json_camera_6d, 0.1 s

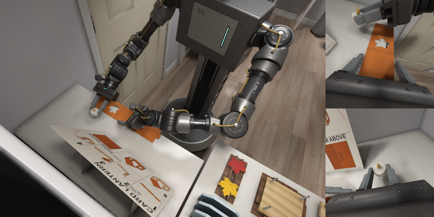R -314 6 871, -48 87 -9, -86 -45 24, 36. L -179 34 917, -73 -6 68, 53 -66 52, 89. Base. Camera 1592, 7 -58 -81
{"right": {"position": [-0.314, 0.006, 0.871], "rotation": [-0.170, -0.194, -0.966, -0.862, -0.445, 0.241], "gripper": 0.036}, "left": {"position": [-0.179, 0.034, 0.917], "rotation": [-0.423, -0.745, -0.516, 0.534, -0.665, 0.522], "gripper": 0.089}, "base": [0.000, 0.000, 0.000]}

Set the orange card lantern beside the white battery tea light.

{"right": {"position": [-0.281, 0.003, 0.879], "rotation": [-0.148, -0.183, -0.972, -0.888, -0.409, 0.212], "gripper": 0.032}, "left": {"position": [-0.179, 0.034, 0.918], "rotation": [-0.426, -0.741, -0.519, 0.528, -0.669, 0.523], "gripper": 0.104}, "base": [0.000, 0.000, 0.000]}
